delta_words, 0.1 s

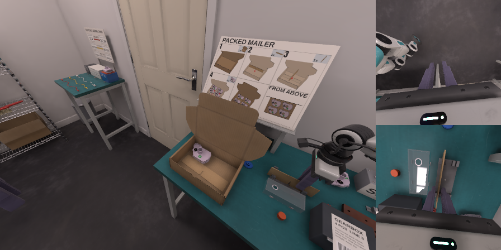R 447 515 260, 0 100 0, 61 0 79, 18. L -399 322 128, 0 100 0, -81 0 58, 25. Base. Head 0 39. Camera 562, 0 64 77, 100 0 0

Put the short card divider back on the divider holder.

R right 0 B500500500
